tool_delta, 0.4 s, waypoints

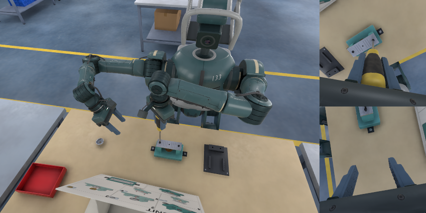R -179 642 474, 50 86 -9, -18 0 -98, 60. L -2 578 437, 0 100 0, -58 0 82, 29. Base. Camera 790, 0 74 67, 100 1 0

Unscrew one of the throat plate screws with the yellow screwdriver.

R500500500 L500501505500500467471
